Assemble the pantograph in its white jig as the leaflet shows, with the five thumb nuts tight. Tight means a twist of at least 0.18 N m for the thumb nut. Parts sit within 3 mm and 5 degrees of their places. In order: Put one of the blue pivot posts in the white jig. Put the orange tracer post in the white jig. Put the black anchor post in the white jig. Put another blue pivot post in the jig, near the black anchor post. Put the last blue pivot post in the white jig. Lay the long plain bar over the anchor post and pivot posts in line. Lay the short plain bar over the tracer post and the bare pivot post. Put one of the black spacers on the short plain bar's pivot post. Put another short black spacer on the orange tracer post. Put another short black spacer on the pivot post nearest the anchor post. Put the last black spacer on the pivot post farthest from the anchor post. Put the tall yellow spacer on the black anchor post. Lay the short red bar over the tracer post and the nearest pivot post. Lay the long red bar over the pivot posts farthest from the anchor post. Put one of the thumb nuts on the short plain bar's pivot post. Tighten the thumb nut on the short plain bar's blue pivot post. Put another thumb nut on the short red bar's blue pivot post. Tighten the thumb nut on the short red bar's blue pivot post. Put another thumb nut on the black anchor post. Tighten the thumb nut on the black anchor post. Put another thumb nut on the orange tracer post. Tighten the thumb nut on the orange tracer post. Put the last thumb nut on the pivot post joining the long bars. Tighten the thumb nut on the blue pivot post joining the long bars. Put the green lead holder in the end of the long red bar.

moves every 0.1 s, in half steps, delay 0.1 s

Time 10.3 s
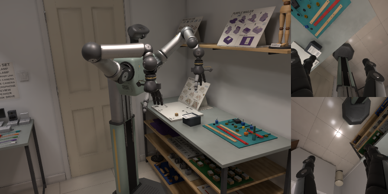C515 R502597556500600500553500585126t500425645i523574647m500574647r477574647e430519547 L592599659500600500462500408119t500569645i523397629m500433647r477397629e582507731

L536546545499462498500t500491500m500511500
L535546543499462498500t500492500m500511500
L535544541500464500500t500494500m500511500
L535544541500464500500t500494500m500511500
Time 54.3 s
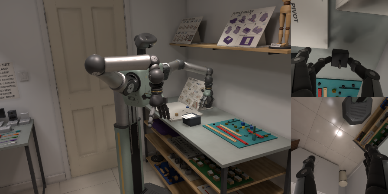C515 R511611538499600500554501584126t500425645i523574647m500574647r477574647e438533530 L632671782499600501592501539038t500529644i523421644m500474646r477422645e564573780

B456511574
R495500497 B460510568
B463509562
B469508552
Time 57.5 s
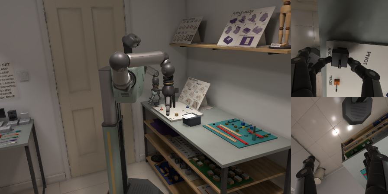C515 R528611578500600499521501598126t500425645i523574647m500574647r477574647e463533545 L518681848498600500593501536038t500529644i523421644m500473646r477422645e465565821

L499504496
L499512496501498502500
L499514498
L497510499
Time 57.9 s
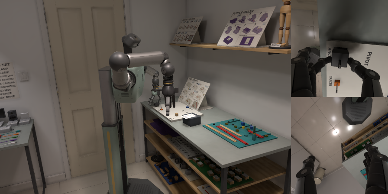C515 R528611578500600499521501598126t500425645i523574647m500574647r477574647e463533545 L518684848497600500593502537038t500529644i523421644m500473646r477422645e467566822

L497506499
L497504499
L497502499
L499502498
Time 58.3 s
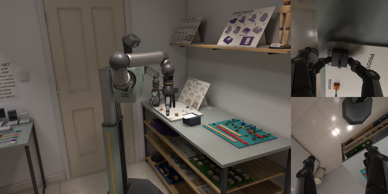C515 R528611578500600499521501598126t500425645i523574647m500574647r477574647e463533545 L518686848497600500593502537038t500529644i523421644m500473646r477422645e468567822

hold
hold
hold
hold
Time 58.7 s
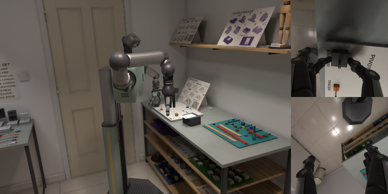C515 R528611578500600499521501598126t500425645i523574647m500574647r477574647e463533545 L518687848497600500593502537038t500529644i523421644m500473646r477422645e468567822

L497502497
L497508497
L497506499
L497502499t500486496m500522493
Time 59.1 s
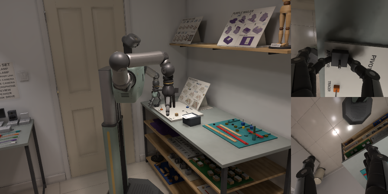C515 R528611578500600499521501598126t500425645i523574647m500574647r477574647e463533545 L518688848497600501593502537038t500529644i523421644m500473646r477422645e469567822

Lt500495499m500508498
Lt500501500m500499500
hold
Lt500501500
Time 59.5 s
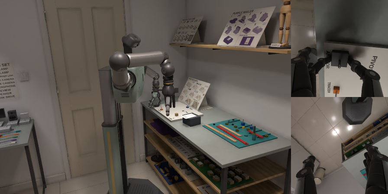C515 R528611578500600499521501598126t500425645i523574647m500574647r477574647e463533545 L518689848497600501593502537040t500530645i523421644m500472647r477422645e469567822

Lt500501500m500500499
Lt500503500m500498500
Lt500507500i500492496m500492500r500492496
Lt500508500i500484491m500491500r500484491
Lt500506500i500484490m500494500r500483490
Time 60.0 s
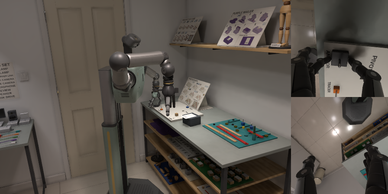C515 R528611578500600499521501598126t500425645i523574647m500574647r477574647e463533545 L518689848497600500593502537046t500533645i523420644m500469646r477421644e469567822

Lt500503500i500485490r500485490
Li500490492r500489492
L497494499t500502500i500493494m500498500r500493494
L497482499i500496497
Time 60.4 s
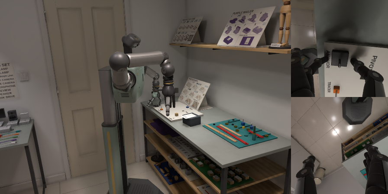C515 R528611578500600499521501598126t500425645i523574647m500574647r477574647e463533545 L518689848497600500593502537057t500538645i523402633m500463646r477402633e469567822

L497468499t500502500m500498500r500499499
L497450499r500496496e473490494
L499440498r500496496e470488493
L499442498e477482493
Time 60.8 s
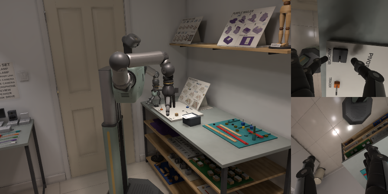C515 R528611578500600499521501598126t500425645i523574647m500574647r477574647e463533545 L518682848497600501593502537061t500540645i523397629m500462646r477401632e466566821

L497454499r500498498
L497474499
Lr500498498
hold
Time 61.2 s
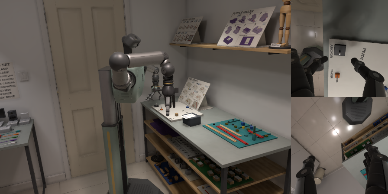C515 R528611578500600499521501598126t500425645i523574647m500574647r477574647e463533545 L518673848498600501593502537061t500540645i523398629m500462646r477402633e462562820

hold
Lr500495495
hold
L498500501
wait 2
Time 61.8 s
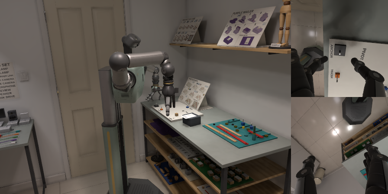C515 R528611578500600499521501598126t500425645i523574647m500574647r477574647e463533545 L518673848497600500593502537061t500540645i523398629m500462646r477402633e463563820

hold
B502499498
B508496492
B517491482
B526486473
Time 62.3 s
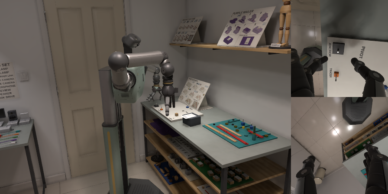C515 R527610574500600499523501597126t500425645i523574647m500574647r477574647e462533542 L524674844498600500594502534061t500540645i523398629m500462646r477402633e469562817

B534481465
B541477457
B546473450
B551470444
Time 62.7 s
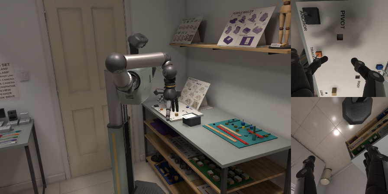C515 R528611552500600499536501593126t500425645i523574647m500574647r477574647e459534529 L559673820498600501597502522061t500540645i523398629m500462646r477402633e500562801

B555468441
B559466436
B559465435
B559464435
